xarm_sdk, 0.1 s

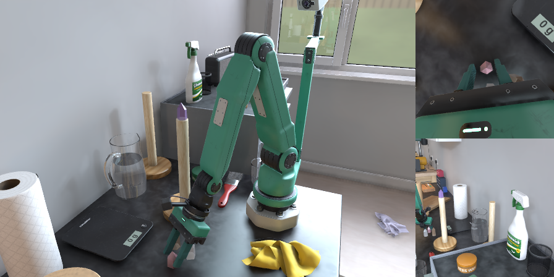R 198 315 783, 28 45 -85, 85 -53 0, 43. Camera -115 823 1398, 35 -84 -42, -92 -39 0
arm.set_servo_cartesian([197.7, 315.4, 783.4, 180.0, -32.0, 58.0])
arm.set_gripper_position(329)

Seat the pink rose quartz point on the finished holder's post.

arm.set_servo_cartesian([197.7, 315.5, 771.1, 180.0, -32.0, 58.0])
arm.set_gripper_position(305)
